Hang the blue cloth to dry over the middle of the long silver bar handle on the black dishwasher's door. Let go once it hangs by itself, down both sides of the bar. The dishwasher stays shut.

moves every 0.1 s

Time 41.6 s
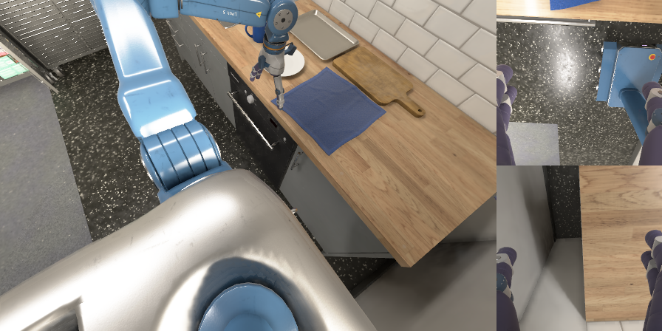C566 R649610265500600500447500585127t500425646i512574647m488574647e581521222 L512625375496600500552502415126t500575645i512426647m488426647e434546353

R497499498 L488498497499500501500t500499500i500501500m500501500
L487499497t500488500i500512500m500512500
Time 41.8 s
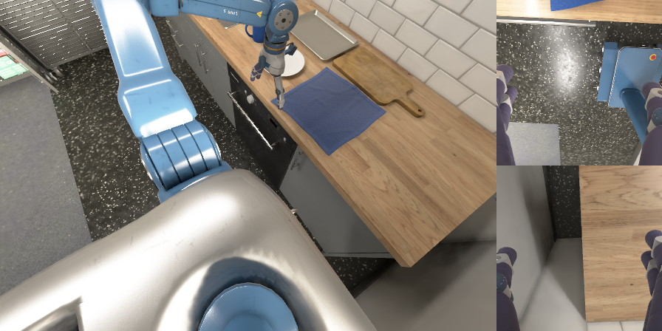C566 R650609265500600500447500585127t500425646i512574647m488574647e581521222 L511624376495600499552502415126t500574646i512427647m488427647e434545354

L490501499498501500500
L493503502499504500500t500489500i500511500m500511500
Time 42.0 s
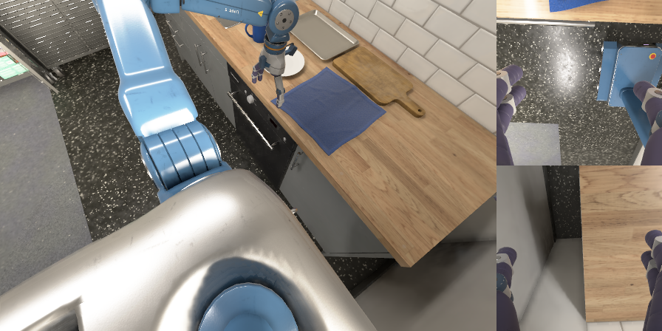C566 R650609265500600500447500585127t500425646i512574647m488574647e581521222 L512625376495600498552501414114t500566646i512435647m488435647e435543353

L495506504498507500500t500493499i500510499m500510499
L501509507498510499500t500494500i500511500m500511500
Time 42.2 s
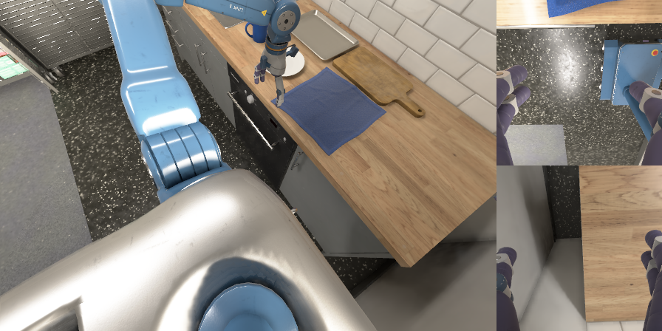C566 R650609265500600500447500585127t500425646i512574647m488574647e581521222 L513627378495600497546500411101t500560646i512442647m488442647e439539353

L507511511499512499500t500494500i500511500m500511500
L512512513500515499500t500494500i500512500m500512500
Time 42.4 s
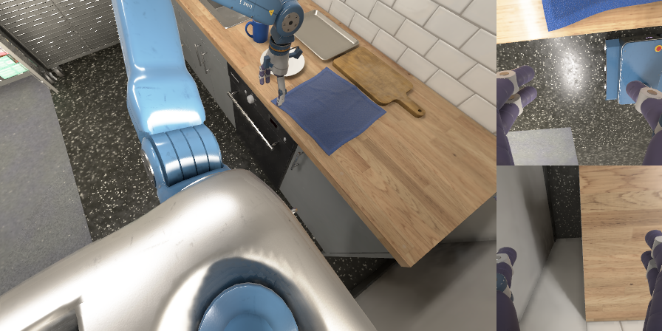C566 R650609265500600500447500585127t500425646i512574647m488574647e581521222 L516629380495600497539499408094t500558646i512447647m488447647e447533353

L515513514500516498500t500493500i500512500m500512500
L516513514500516497500t500492500i500512500m500512500
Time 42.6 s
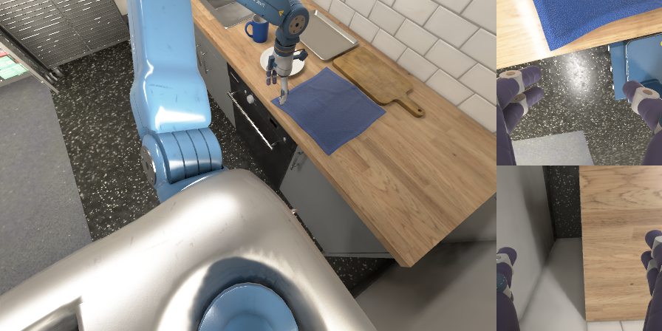C566 R650609265500600500447500585127t500425646i512574647m488574647e580521222 L521633384496600498525499403080t500553646i512456647m488456647e456529353

L516512514500517497500t500492500i500512500m500512500
L516511514500517498500t500491500i500505500m500505500
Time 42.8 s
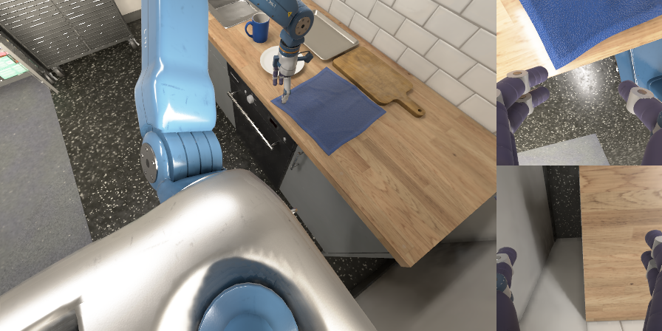C566 R650609265500600500447500585127t500425646i512574647m488574647e581521222 L526636388497600498512498401069t500548646i512463647m488463647e465528352

L516511513500516498500t500491500i500505500m500505500
L514510511501514498500t500491500i500504500m500504500
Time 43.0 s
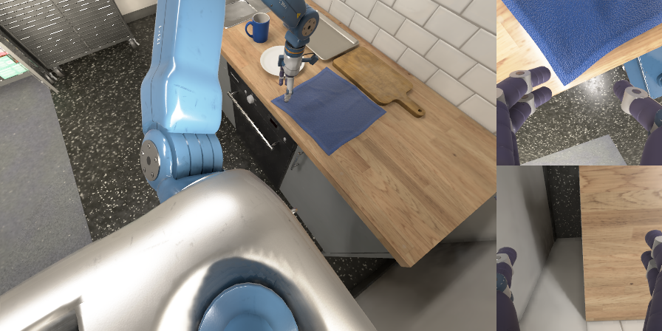C566 R650609265500600500447500585127t500425646i512574647m488574647e581521222 L530638390498600498503498400064t500544646i512464647m488464647e474528352

L510508508501512498500t500490500
L505505505501509498500t500496499i500505499m500505499
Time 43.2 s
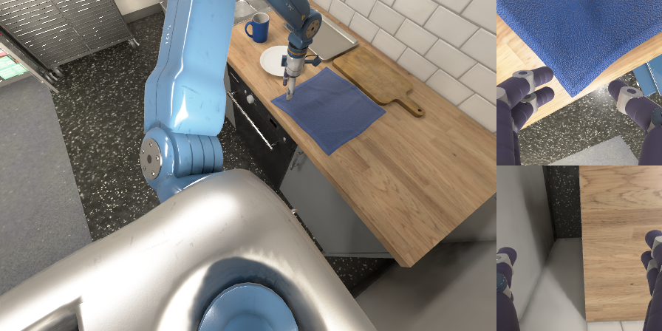C566 R650609265500600500447500585127t500425646i512574647m488574647e580521222 L533641393500600499492499400054t500537646i512467647m488467647e479529352

L501503503501506499500t500486498i500512498m500512498
L498501502t500496499i500503499m500503499
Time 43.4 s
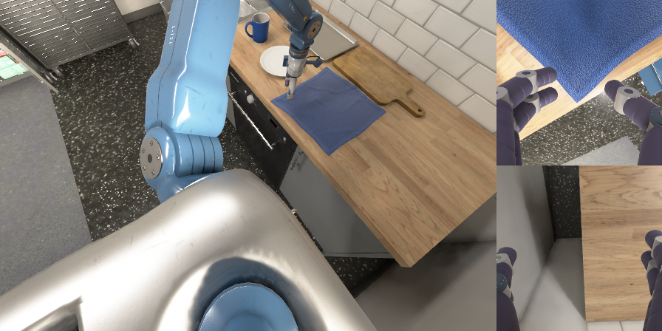C566 R650609265500600500447500585127t500425646i512574647m488574647e581521222 L535642394500600500488500401043t500532645i512472646m488472646e481530352

L496499500500500500500t500499501i500497501m500497501
L495498499500500500500t500504501
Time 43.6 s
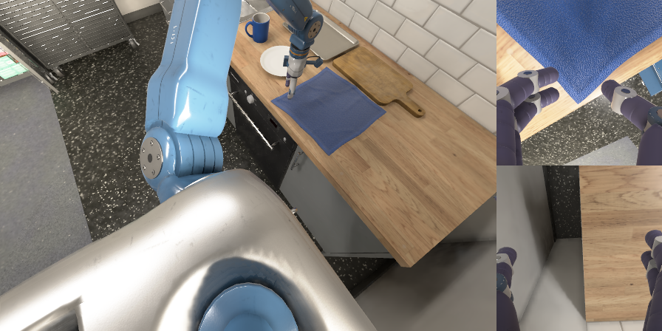C566 R650609265500600500447500585127t500425646i512574647m488574647e581521222 L535642394501600499487499401046t500532645i512470646m488470646e482530352

hold
hold
hold
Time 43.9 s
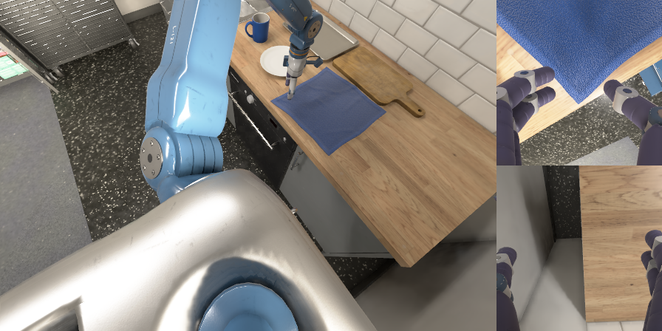C566 R650609265500600500447500585127t500425646i512574647m488574647e581521222 L535642394501600499487499401050t500534646i512467647m488467647e482530352

hold
L493497498
hold
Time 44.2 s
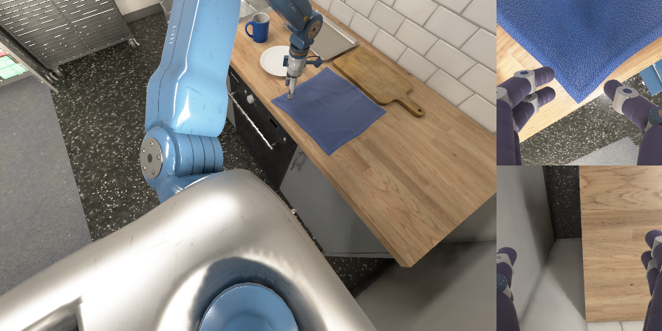C566 R650609265500600500447500585127t500425646i512574647m488574647e581521222 L535642394501600499487500401050t500534646i512467647m488467647e481530352

L494498498
hold
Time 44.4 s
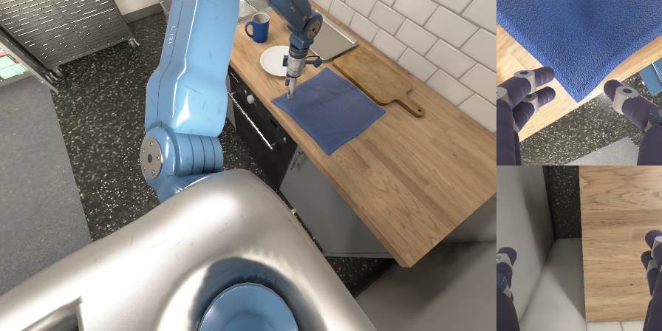C566 R650609265500600500447500585127t500425646i512574647m488574647e581521222 L535642394501600499487499401050t500534646i512467647m488467647e481530352

hold
L493503498
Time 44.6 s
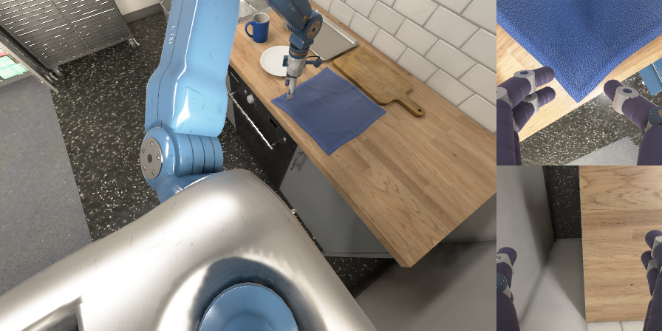C566 R650609265500600500447500585127t500425646i512574647m488574647e581521222 L535642394501600499487499401050t500534646i512467647m488467647e481530352

L491509498
L489516498
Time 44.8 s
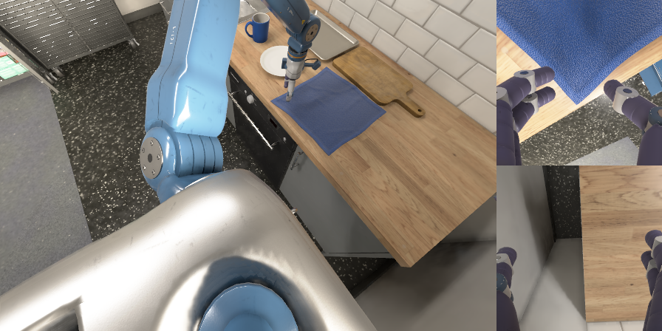C566 R650609265500600500447500585127t500425646i512574647m488574647e581521222 L534645393501600499487499401050t500534646i512467647m488467647e481531353

L489521498
L490520498
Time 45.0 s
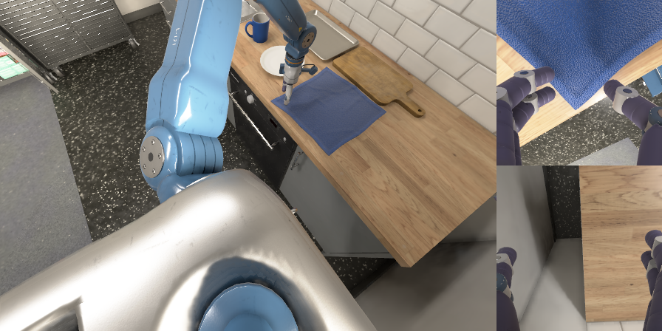C566 R650609265500600500447500585127t500425646i512574647m488574647e581521222 L533650393501600499487499401050t500534646i512467647m488467647e482533354

L492516499
L494513498
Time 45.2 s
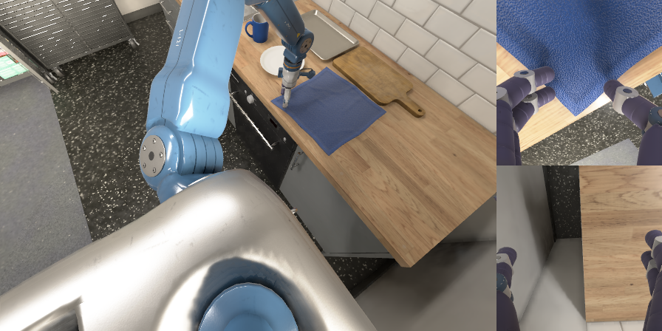C566 R650609265500600500447500585127t500425646i512574647m488574647e581521222 L532654393501600499487499401050t500534646i512467647m488467647e483536354

L495510498
L495507498
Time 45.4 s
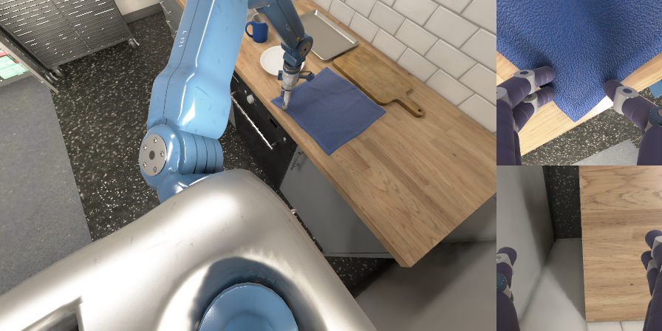C566 R650609265500600500447500585127t500425646i512574647m488574647e581521222 L532656393501600499487499401050t500534646i512468647m488467647e485537355

L495504499
L494504499i500499500
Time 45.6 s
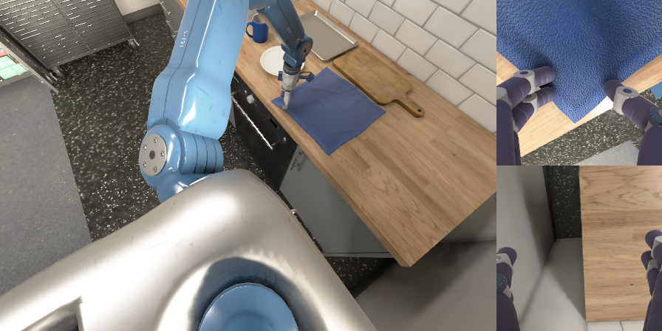C566 R650609265500600500447500585127t500425646i512574647m488574647e581521223 L533656394501600500487500401050t500534645i512467647m488467647e486537355

hold
hold
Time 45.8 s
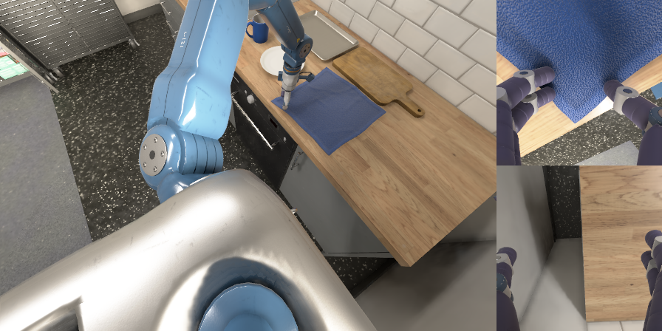C566 R650609265500600500447500585127t500425646i512574647m488574647e581521223 L533656394501600500487500401050t500534645i512467646m488467646e486538355

Lt500495500i500504500m500505500
hold
Li500504500
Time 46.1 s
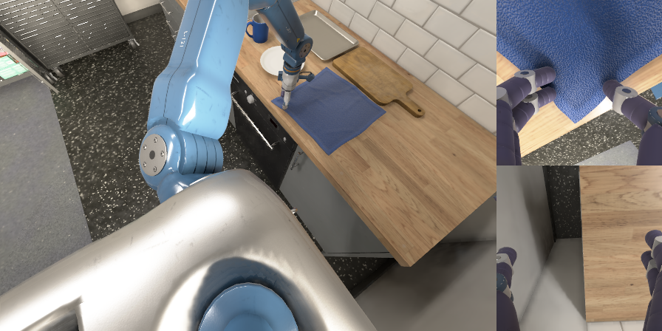C566 R650609265500600500447500585127t500425646i512574647m488574647e581521223 L533656394501600500487500401046t500532645i512469646m488469646e486538355

Lt500495500i500504500m500505500
Lt500495500i500504500
Lt500495500i500504500m500504500
Lt500495500i500504500m500504500
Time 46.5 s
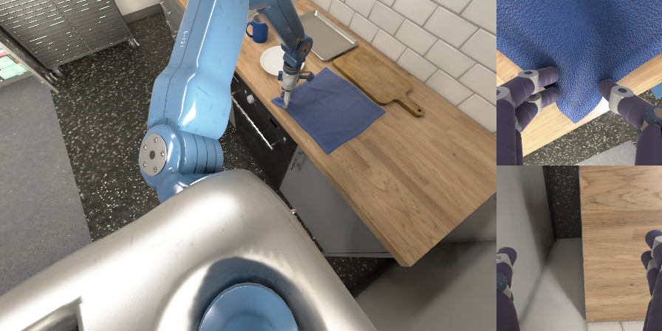C566 R650609265500600500447500585127t500425646i512574647m488574647e581521223 L533656394501600500487500401038t500528645i512472646m488473646e485538355

Lt500495500i500504500m500504500
Lt500495500i500504500
Lt500495500i500499500m500499500
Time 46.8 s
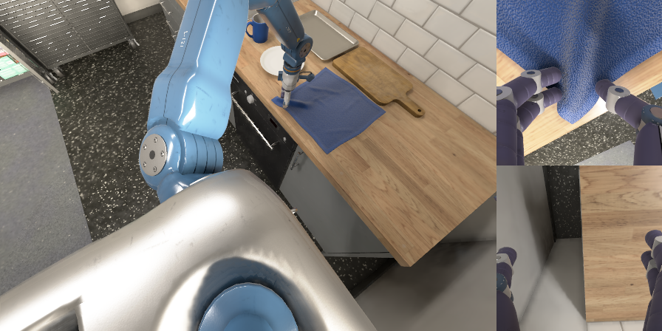C566 R650609265500600500447500585127t500425646i512574647m488574647e581521223 L533656394501600500487500401033t500525645i512475646m488475646e485538355

Lt500495500
Lm500498501
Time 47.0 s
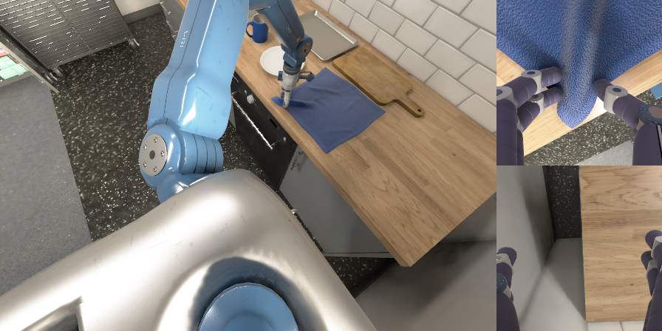C566 R650609265500600500447500585127t500425646i512574647m488574647e581521223 L533656394501600500487500401031t500522645i512474646m488474646e485538355

Lt500496500i500498501
Lt500496500
hold
Lt500499501
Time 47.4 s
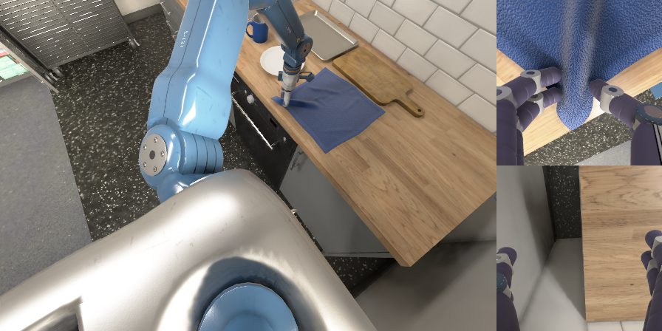C566 R650609265500600500447500585127t500425646i512574647m488574647e581521223 L533656394501600500487500401027t500518645i512474646m488474646e485538355

Lt500491497i500507499m500508499
Lt500480491i500516496m500517496
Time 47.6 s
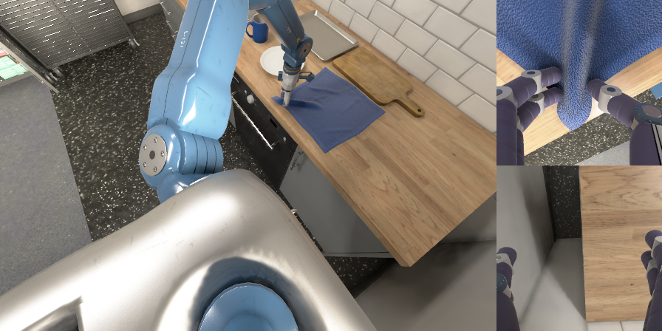C566 R650609265500600500447500585127t500425646i512574647m488574647e581521223 L533656394501600500487500401025t500517645i512474646m488475646e485538355

Lt500472485i500524492m500524492
Lt500478488i500520493m500520493
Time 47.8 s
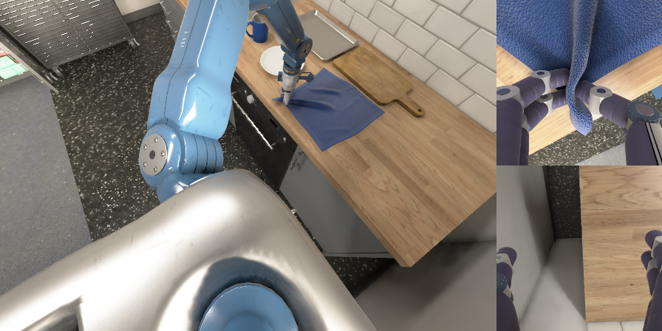C566 R650609265500600500447500585127t500425646i512574647m488574647e581521222 L532657393501600500487500401002t500504640i512485643m488486643e485538355

R498499499 Lt500483491i500516495m500516495
hold
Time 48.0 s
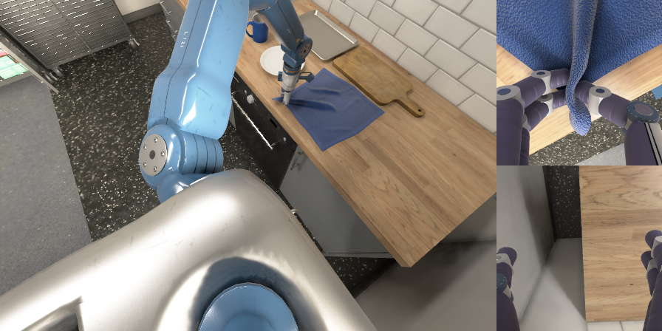C566 R650609265500600500447500585127t500425646i512574647m488574647e581521222 L532657394501600500487500401001t500504640i512485644m488486644e486538355

hold
Lt500482490i500517494m500516494
L494500498i500518493m500517493
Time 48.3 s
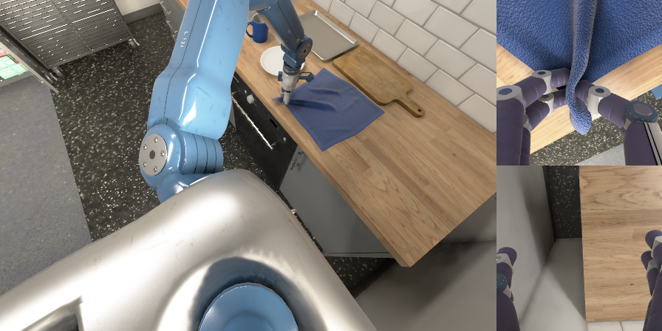C566 R650609265500600500447500585127t500425646i512574647m488574647e581521222 L532656394501600500487500401001t500504641i512485644m488486644e486538355

L494495498
L494487498499499502500t500481489
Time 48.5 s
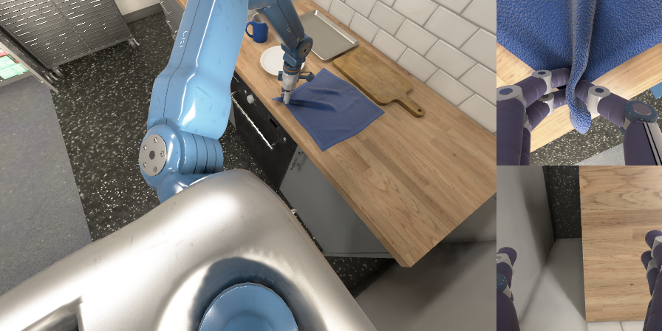C566 R650609265500600500447500585127t500425646i512574647m488574647e581521222 L532655393501600500487500401001t500504641i512485644m488486644e485537355

L493473498499498503500m500518493
L493460498500498504500
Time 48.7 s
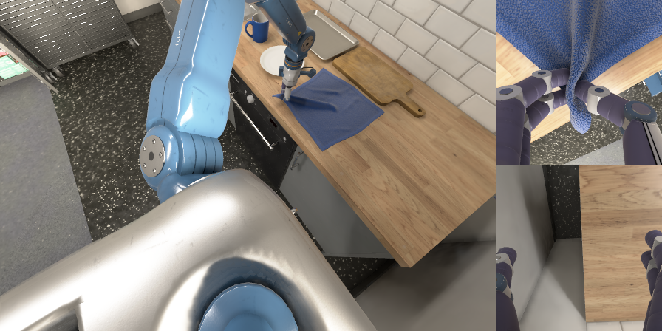C566 R650609265500600500447500585127t500425646i512574647m488574647e580521222 L532651393499600499488499401001t500504641i512485645m488486644e483535354

L491450498500497506500i500519492
L489444498500496507500t500480488
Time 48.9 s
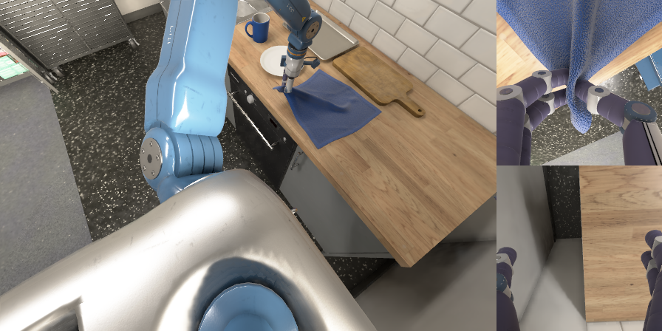C566 R650609265500600500447500585127t500425646i512574647m488574647e581521222 L531638393495600499490499400001t500504641i512485645m488486645e480530352

L488442498501496508500m500519492
L487443498501495509500
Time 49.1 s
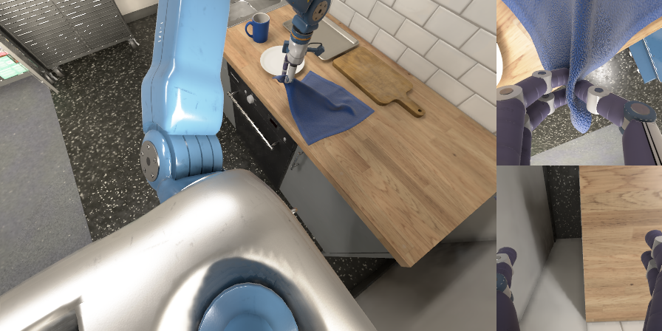C566 R650609265500600500447500585127t500425646i512574647m488574647e581521222 L530629393491600500492499400001t500503642i512485645m488486645e477524350

L486443497501494509500i500520492
L485444496501494509500
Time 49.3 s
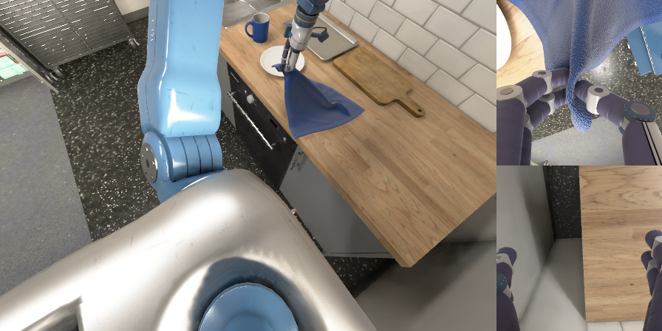C566 R650609265500600500447500585127t500425646i512574647m488574647e581521222 L527614392484599500497500400001t500503642i512485645m488486645e475519346

L482443496502493509500
L481444496502493509500
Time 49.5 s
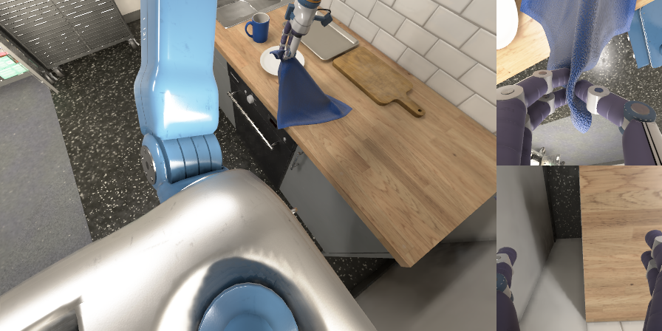C566 R650609265500600500447500585127t500425646i512574647m488574647e581521222 L524602392478597501502502400001t500504642i512485645m488487645e473515343

L480446495502493509500t500479487i500520491
L478445495502492509500
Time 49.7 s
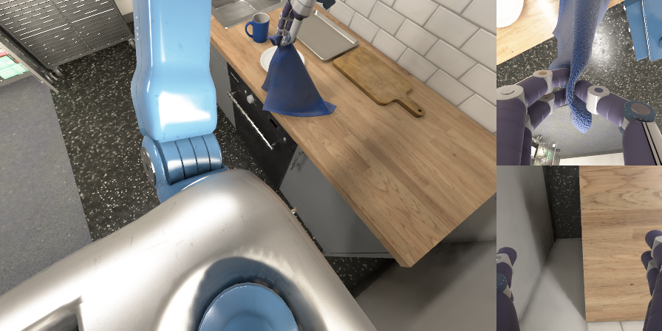C566 R650609265500600500447500585127t500425646i512574647m488574647e581521222 L520591391472596502506504400000t500503642i512485645m488486645e471511340

L477447495503491509500
L476447494504490509500m500520491
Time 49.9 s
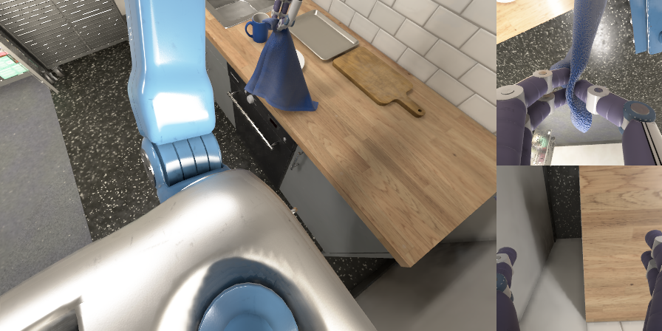C566 R650609265500600500447500585127t500425646i512574647m488574647e581521222 L516580390466594502513507401000t500503642i512485645m488486645e469508337

L474449493504490509500
L472449493505489509500
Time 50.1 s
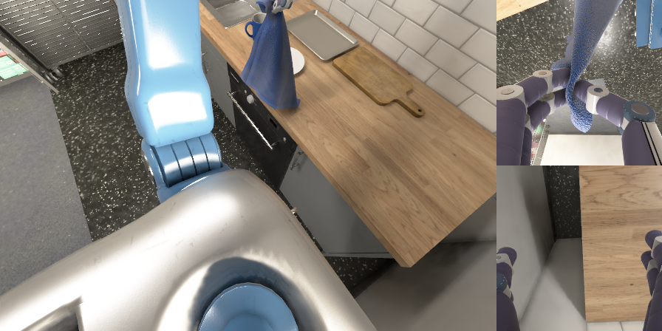C566 R650609265500600500447500585127t500425646i512574647m488574647e581521222 L511569389460592503519511402000t500503642i512485645m488486645e467506334

L472455493505487509500
L473460494506486509500
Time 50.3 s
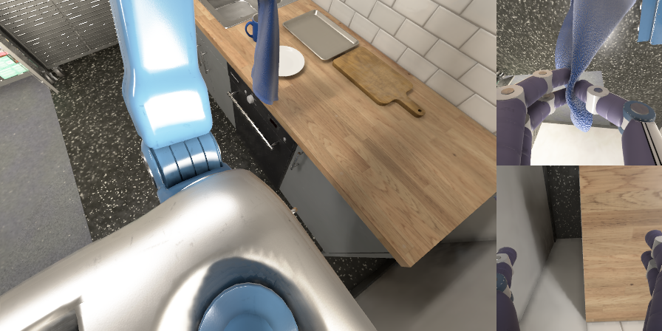C566 R650609265500600500447500585127t500425646i512574647m488574647e581521222 L506559388454589502528517405000t500503641i512485645m488486645e466504331

L475470495508485509500
L478481497509484508500
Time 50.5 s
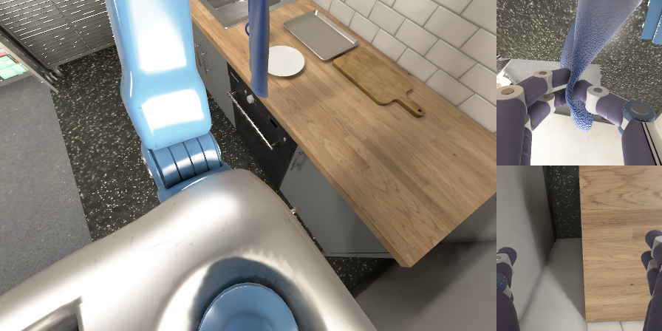C566 R650609265500600500447500585127t500425646i512574647m488574647e581521222 L501554387449586503536524410000t500503641i512485645m488486645e464503330

L482495499509484508500
L485507502509484507500
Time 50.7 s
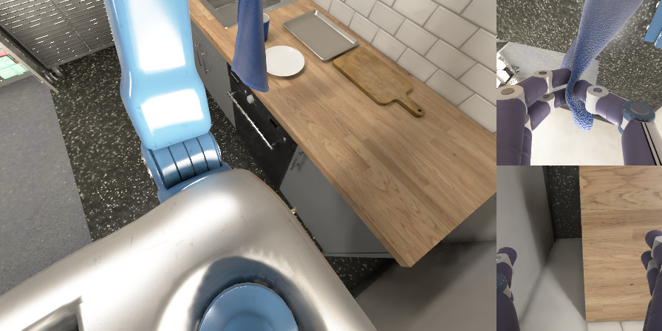C566 R650609265500600500447500585127t500425646i512574647m488574647e581521222 L498553387444583502545532417000t500502641i512485645m488486645e464503330

L488520504509484506500
L490529505510484505500
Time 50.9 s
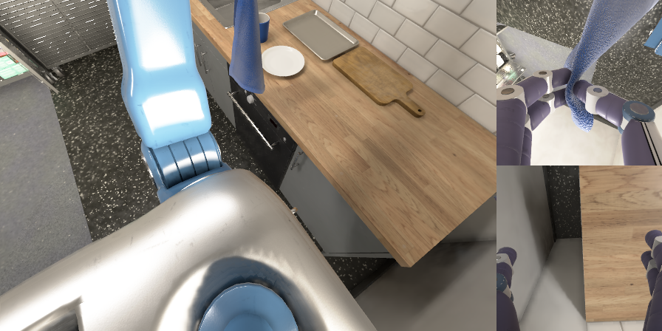C566 R650609265500600500447500585127t500425646i512574647m488574647e581521222 L496558389441581501553540425000t500502641i512485645m488486645e464504332

L493537505510484504500
L496542506511484504500
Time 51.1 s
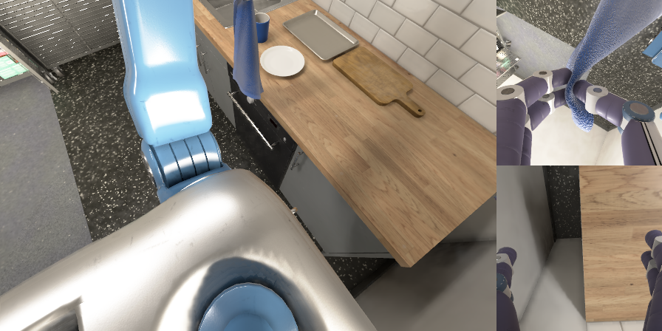C566 R650609265500600500447500585127t500425646i512574647m488574647e581521222 L496567390438579500560547435000t500502641i512485645m488486645e464507335

L498547506511484503500
L499547506511485502500
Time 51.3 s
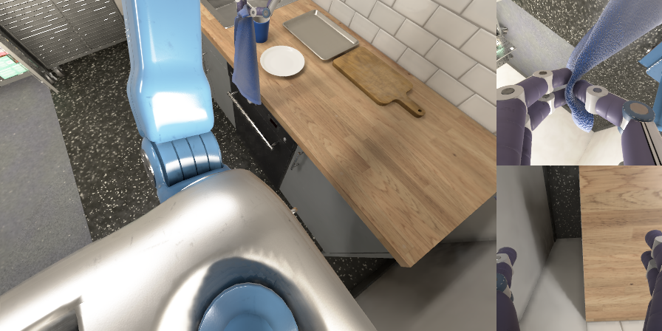C566 R650609265500600500447500585127t500425646i512574647m488574647e581521222 L496574391437577500564552443000t500502641i512485645m488486645e466510339

L499545506510486502500i500520491
L499538505509488502500
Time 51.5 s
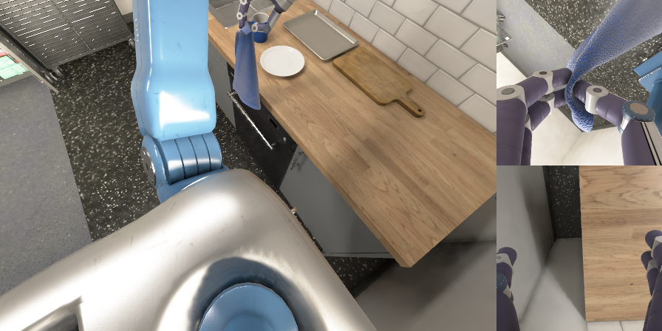C566 R650609265500600500447500585127t500425646i512574647m488574647e581521222 L496587393435576499569558457000t500502641i512486645m488486645e469514342

L498527503507491501500
L497516500505494500500
